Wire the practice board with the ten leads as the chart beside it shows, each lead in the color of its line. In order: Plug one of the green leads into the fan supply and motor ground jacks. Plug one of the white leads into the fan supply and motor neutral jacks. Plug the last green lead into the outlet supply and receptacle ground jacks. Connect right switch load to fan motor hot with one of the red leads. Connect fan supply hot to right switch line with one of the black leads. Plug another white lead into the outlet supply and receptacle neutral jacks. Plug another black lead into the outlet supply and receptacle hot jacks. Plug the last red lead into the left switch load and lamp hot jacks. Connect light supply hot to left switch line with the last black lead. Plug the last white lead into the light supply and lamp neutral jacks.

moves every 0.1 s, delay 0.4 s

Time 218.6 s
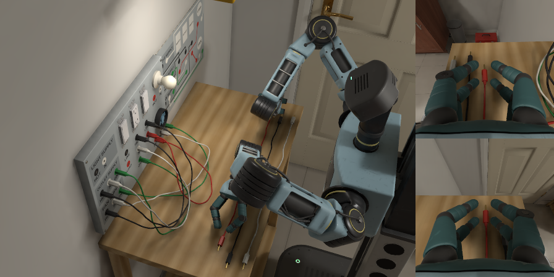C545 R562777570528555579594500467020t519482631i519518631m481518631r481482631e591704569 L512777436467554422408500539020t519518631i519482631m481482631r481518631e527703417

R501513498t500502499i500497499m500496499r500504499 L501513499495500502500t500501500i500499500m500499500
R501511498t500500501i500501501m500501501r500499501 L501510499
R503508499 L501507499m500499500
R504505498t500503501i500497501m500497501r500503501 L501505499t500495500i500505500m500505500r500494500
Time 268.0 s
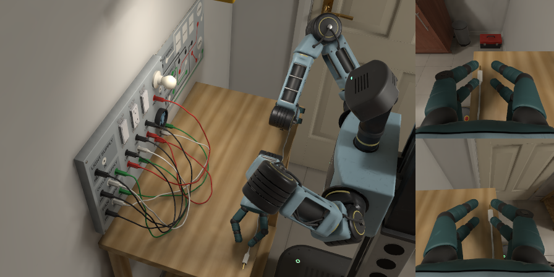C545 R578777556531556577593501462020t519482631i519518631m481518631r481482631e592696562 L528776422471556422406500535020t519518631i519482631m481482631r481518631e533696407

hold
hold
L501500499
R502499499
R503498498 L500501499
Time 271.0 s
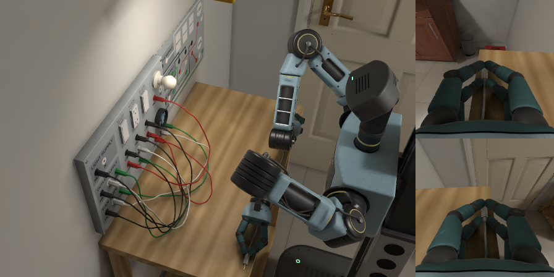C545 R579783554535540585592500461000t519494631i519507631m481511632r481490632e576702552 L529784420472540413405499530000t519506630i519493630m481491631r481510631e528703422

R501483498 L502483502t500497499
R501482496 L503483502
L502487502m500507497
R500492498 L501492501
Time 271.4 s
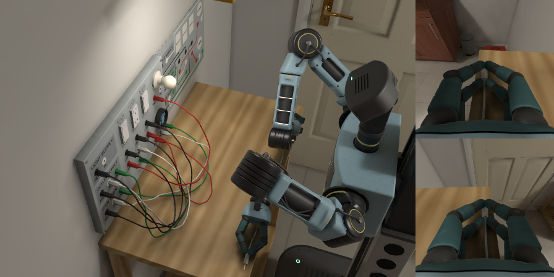C545 R578783554535541584592500462000t519495631i519507631m481510632r481491631e578701553 L528783421473541413405500530000t519506630i519493630m481490631r481509631e529702421

hold
hold
hold
hold
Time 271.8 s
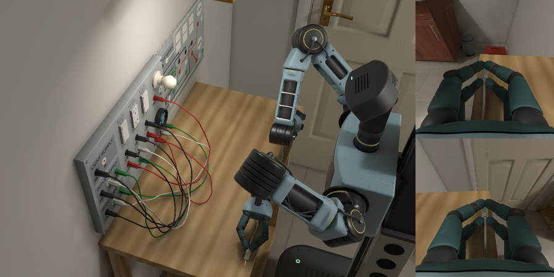C545 R578778553535541584592500462000t519495631i519507631m481510632r481491631e580699553 L529778421473541413405500530000t519506631i519493630m481490631r481509631e530699419

R492490501499498502500 L495489503501503500500e508489496
R482480503497494505500 L487477505503507499500e519477491
R469471505495490510500 L476467507505513498500e525472478
R459468507493486514500 L467463508506518498500e524475467
R453468507492483516500 L460462508506521498500e521482460
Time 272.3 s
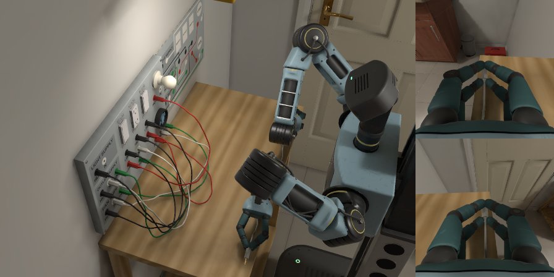C545 R578777553535541584592500462000t519495631i519507631m481510632r481491631e581698553 L529777421472541413405500530000t519506631i519493630m481490631r481509631e531699419

R449468505492482517500 L456463507505523499500
R449469503492481518500 L456464507504524499500
R450470499492481518500 L457465506504524500500e511501455
R451471497492480519500 L458465506503524500500
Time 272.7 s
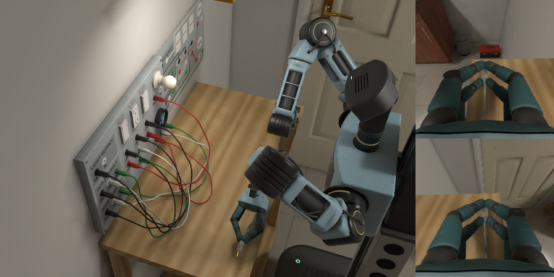C545 R568770555522549584595508471000t519495631i519507631m481510632r481491631e590693557 L521768424463546420409500542000t519506631i519493630m481490631r481509631e538691410

R453472494492480519500 L459466506503524501500
R454473491492480519500 L461467507503524501500e505515458
R456473490492481519500e512509518 L463468507502524502500e499524456
R457474488492481519500e510512518 L464469507502524502500e495532456
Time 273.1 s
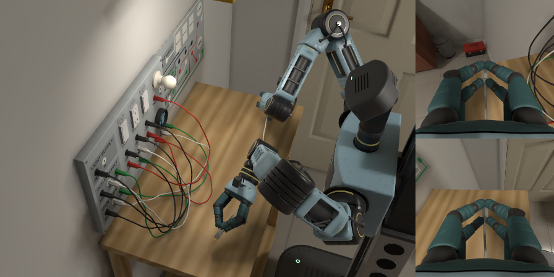C545 R550760556493559580596526490000t519495631i519507631m481510632r481491631e599691561 L505756427443552436424499565000t519506631i519493630m481490631r481509631e542690396

R458475487492481519500 L464470506502524503500e493536458
R459476486493481519500 L465470506502523503500e493539460
R460475485493481519500 L466470505503523504500e495538465
R461476483492481519500 L468471505503523504500e499534469
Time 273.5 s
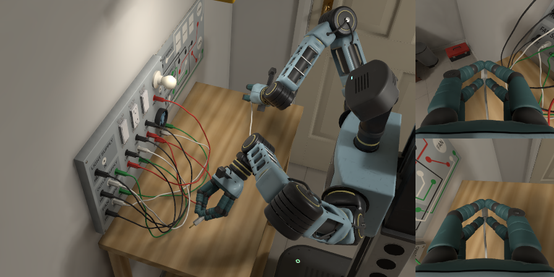C545 R535751553465562571590544506000t519495631i519507631m481510632r481491631e603693566 L493746430429553454443496582000t519506631i519493630m481490631r481509631e543695383

R462477482492481519500 L468471505503523504500e501531473
R463478482492481519500 L469472505502523504500e502529477
R463478481492481519500 L469473506503523504500
R463479481492481519500 L470474506503523504500
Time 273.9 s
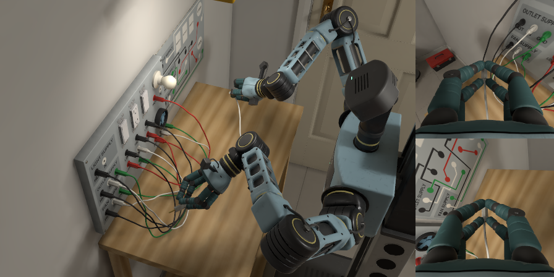C545 R523745549444558559579559517000t519495631i519507631m481510632r481491631e606695570 L483738432420553471462493592000t519506631i519493630m481490631r481509631e541706372

R464480481491481519500 L470474506503523504500
R465481480492481519500 L471475506503523504500
R465482480492480519500 L472476507504522504500
R466483481492480519500 L472477507504522504500
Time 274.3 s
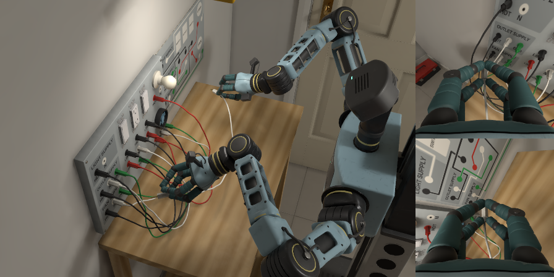C545 R511738543423549541562575525000t519495631i519507631m481510632r481491631e606698573 L473730434414551493486490598000t519506631i519493630m481490631r481509631e542714365

R466485482491481519500 L473478507504521505500
R466486483491481519500 L472480507504520504500
R467488484491482518500e483524508 L473482507504517504500
R468492488494486514500e481519503 L472486507
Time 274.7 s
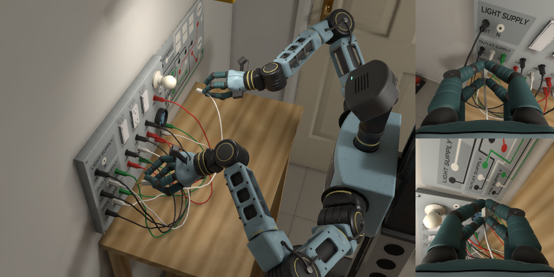C545 R499732536409535521540587529000t519495631i519507631m481510632r481491631e604703577 L464722437414548516510486599000t519506631i519493630m481490631r481509631e543718362

R471495492496490510500e481514499 L474489508502506502500
R480498495 L481493506
hold
hold
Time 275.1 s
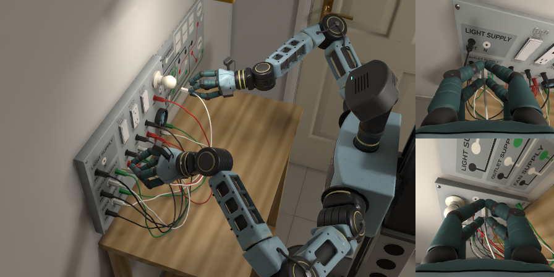C545 R486726530401516498515596526000t519495631i519507631m481510632r481491631e600710579 L454716440417544536532483593000t519506631i519493630m481490631r481509631e542719363

R500499499
hold
hold
hold
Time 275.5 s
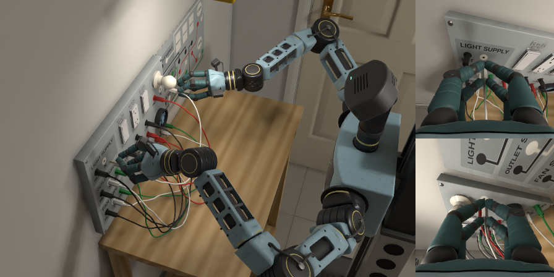C545 R481726529401511494510596525000t519495631i519507631m481510632r481491631e596712578 L449714441418543538534483593000t519506631i519493630m481490631r481509631e540718365

hold
hold
hold
hold
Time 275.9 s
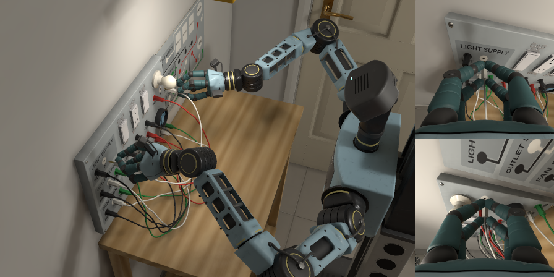C545 R481725529401511493509597525000t519495631i519507631m481510632r481491631e596712578 L449714441418542538534483593000t519506631i519493630m481490631r481509631e540718365

hold
hold
hold
hold
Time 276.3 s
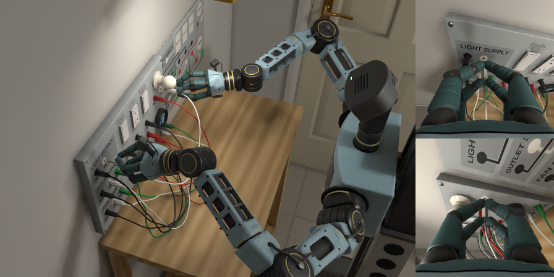C545 R481725529401511493509597525000t519495631i519507631m481510632r481491631e596712578 L449714441418542538534483593000t519506631i519493630m481490631r481509631e540718365

hold
hold
R500500499 L500500501
R498501497 L499501501
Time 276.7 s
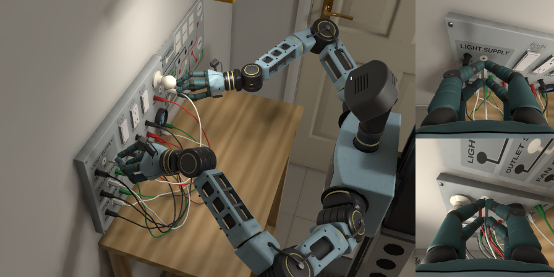C545 R481725529401511493509597525000t519495631i519507631m481510632r481491631e596712578 L449714441418542538534483593000t519506631i519493630m481490631r481509631e540718365

R497501497 L497502501
R497501498 L495501501
R497500500 L495500502
R496500501 L495499502
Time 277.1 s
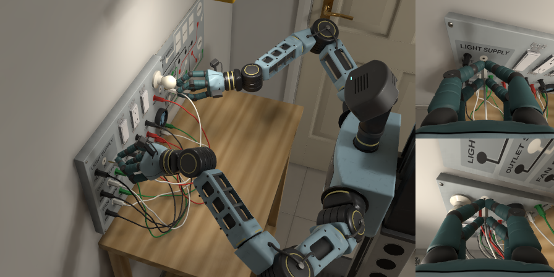C545 R480726529401511493509597525000t519495631i519507631m481510632r481491631e596712578 L448714442418542538534483593000t519506631i519493630m481490631r481509631e540718366

R495500502 L495499503
R495499502 L495499502
R496499503 L495499502
R497498503 L496499501
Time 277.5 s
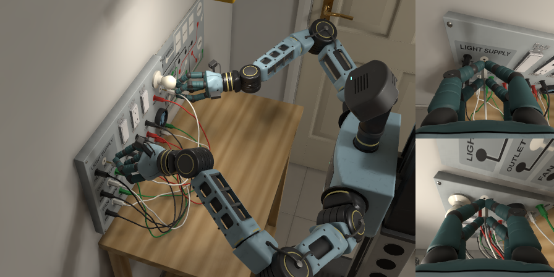C545 R479726528401511493509597525000t519495631i519507631m481510632r481491631e594712578 L446715442418542538534483593000t519506631i519493630m481490631r481509631e539717367

R498498503 L497499501
R497498503 L497499501
R496499503 L496500502
R495500503 L495500502
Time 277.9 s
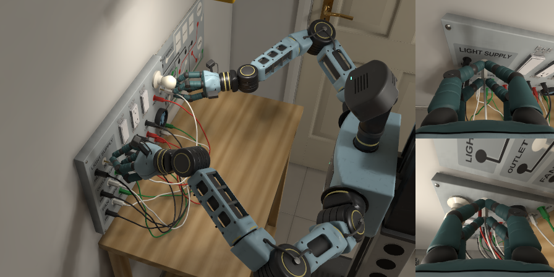C545 R477726529401511493509596525000t519495631i519507631m481510632r481491631e593712577 L445715443418543538534483593000t519506631i519493630m481490631r481509631e538717368

L495500502
Lr500492497
hold
hold
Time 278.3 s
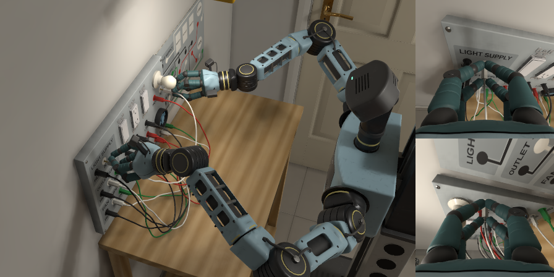C545 R476725529401511493509596525000t519495631i519507631m481510632r481491631e593713577 L444714443418542538534483593000t519506631i519493630m481491631r481509631e538716369

hold
hold
hold
R500500501
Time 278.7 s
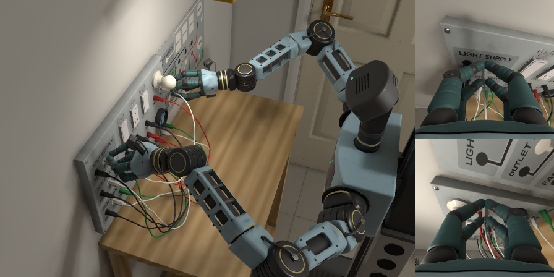C545 R476726530401511493509596525000t519495631i519507631m481510632r481491631e593713577 L443715443418543538534483592000t519506631i519493630m481490631r481509631e537716369

hold
hold
hold
hold
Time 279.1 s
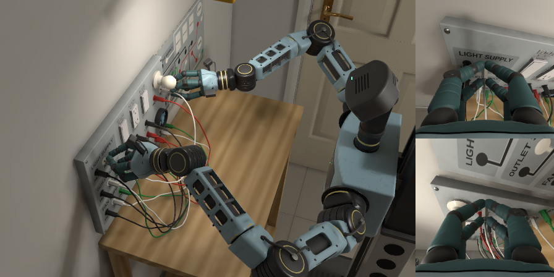C545 R476726530401511493509596525000t519495631i519507631m481510632r481491631e593713577 L443715443418542538534483592000t519506631i519493630m481490631r481509631e537716369

hold
R499500501 L500500501
R496500502 L496500502e499495504
R492501504 L492501504
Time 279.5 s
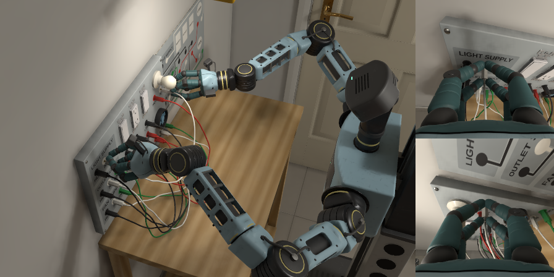C545 R476726530401511493509597525000t519495631i519507631m481510632r481491631e593713577 L443715443418542538534483592000t519506631i519493630m481490631r481509631e537716369

R489502505 L489502505
R487504505 L487504506
R485505505 L485506506
R484506505m500491497 L483507506
R485506505e494500496 L484507506
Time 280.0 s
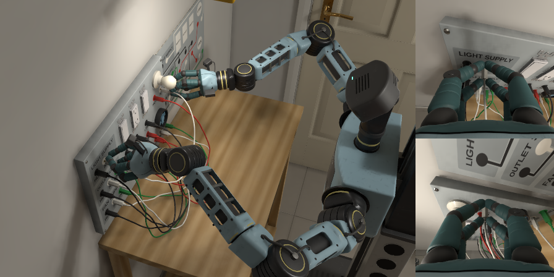C545 R475725530401511493509597525000t519495631i519507631m481509631r481491631e592713576 L442714443418542538534483592000t519506631i519493630m481490631r481509631e537715370

hold
hold
hold
hold
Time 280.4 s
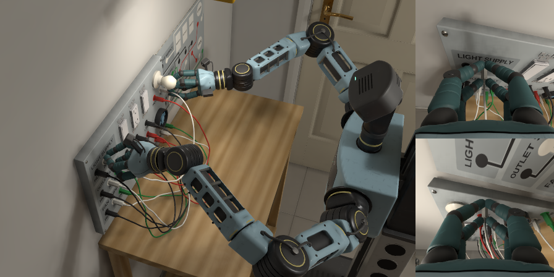C545 R473726530401511492509597525000t519495631i519507631m481509631r481491631e590714576 L441715444418543538534483592000t519506631i519493630m481490630r481508631e536715372

hold
hold
hold
hold
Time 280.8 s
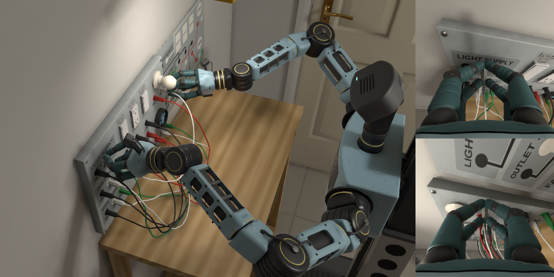C545 R473726530401511492508597525000t519495631i519507631m481509631r481491631e590714576 L441715444418543538534483592000t519506631i519493630m481490630r481508631e535715372

hold
hold
R495502503 L495503502
R502499501 L501500499
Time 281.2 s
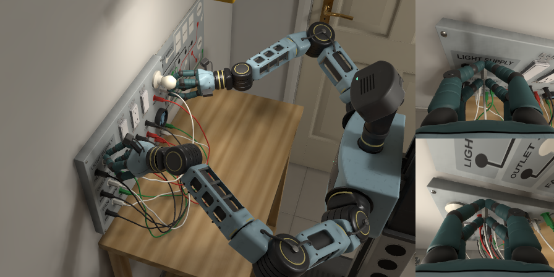C545 R473726530401511492508597525000t519495631i519507631m481509631r481491631e590714576 L441715444418543538534483592000t519506631i519493630m481490630r481508631e535714372

R504498500t500501499i500496498m500495498r500505498 L503499498t500500499i500502499m500504499r500497499
R505498500t500494499i500504499m500502499r500499499 L505499498t500506500i500495500m500499500r500503500
R507498499t500490500i500509500m500507500r500494500 L506499498t500509501i500491501m500495501r500507500
R510498498t500491500i500509500m500507500r500494500 L509498498t500509501m500494501r500507500
R521496495m500507500r500494500e512496505 L519496494m500494500r500507500
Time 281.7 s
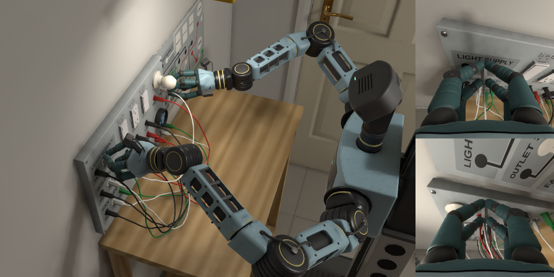C545 R474726530401511493509597524000t519494631i519507631m481509631r481490631e591713576 L441715444418543538534483592000t519506631i519493630m481490630r481508631e536715371

R533492493m500503500r500497500e520494508 L530493489i500497500m500497500r500503500
R546485490r500499500e528491509 L542493484500501497500
R554478486e534488509 L550493481500502493500
R558469483499500501500e535485505 L554496480499502489500
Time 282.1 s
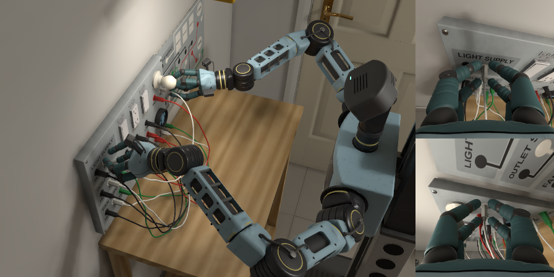C545 R476726530401511493509597524014t519485631i519515631m481515631r481485631e593713577 L443715443418542538534483593014t519516631i519485631m481485631r481515631e538716369

R557463480499501502500t500494500i500506500m500506500r500494500e534484502 L555498480497502486500t500506500i500494500m500494500r500505500
R554460478498502503500t500488500i500512500m500512500r500488500e529483499 L554501481494500486500t500512500i500488500m500488500r500512500
R550460478498503503500m500511500e525483496 L553503483493499489500r500511500
R545464479499501501500e524484495 L549504485494499493500
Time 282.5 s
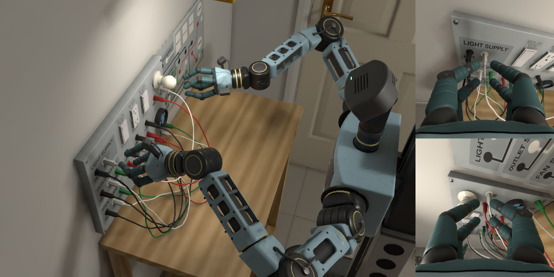C545 R493718525401510494508597524016t519484631i519516631m481517631r481484631e603709580 L459713437421548539534481592017t519517631i519484631m481484631r481517631e544719362

R541468481501499498500 L545505486
R535474484502497497500 L538503488
R530480487 L531502490
R520487492 L520501494
